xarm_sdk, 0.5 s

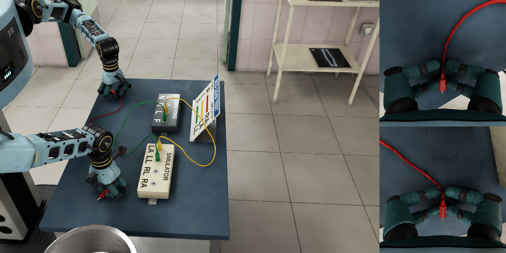R 417 -215 -8, 1 2 -100, 87 -49 0, 8, tips 19 -12 109, 19 12 108, -19 13 108, -19 -13 108. L 325 273 -8, 2 -2 -100, -72 -70 0, 7, tips 19 11 109, 19 -12 109, -19 -13 108, -19 13 108. Base. Camera 699 -860 806, -5 76 -64, 100 6 0
right.set_servo_cartesian([416.9, -215.4, -8.3, -179.8, -1.4, 60.5])
right.set_gripper_position(59)
right.move_thumb(18.6, -11.6, 108.6)
right.move_index(18.6, 12.3, 108.5)
right.move_middle(-18.6, 13.1, 107.7)
right.move_ring(-18.6, -12.9, 107.8)
left.set_servo_cartesian([324.6, 272.6, -8.0, 179.9, -1.4, -45.7])
left.set_gripper_position(56)
left.move_thumb(18.6, 11.5, 108.8)
left.move_index(18.6, -12.1, 108.8)
left.move_middle(-18.6, -13.1, 108.0)
left.move_ring(-18.6, 12.9, 108.1)
base.move(0.0, 0.0, 0.0)

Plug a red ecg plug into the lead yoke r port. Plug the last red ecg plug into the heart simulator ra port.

right.set_servo_cartesian([416.5, -215.7, -11.8, -179.8, -1.6, 60.3])
right.set_gripper_position(3)
right.move_thumb(18.6, -3.6, 109.4)
right.move_index(18.6, 5.8, 109.3)
right.move_middle(-18.6, 14.4, 108.7)
right.move_ring(-18.6, -14.4, 108.8)
left.set_servo_cartesian([324.1, 272.3, -10.5, 179.9, -1.6, -45.7])
left.set_gripper_position(5)
left.move_thumb(18.6, 2.1, 108.8)
left.move_index(18.6, -3.9, 108.7)
left.move_middle(-18.6, -14.5, 109.0)
left.move_ring(-18.6, 14.3, 109.0)
base.move(0.1, 0.0, 0.0)
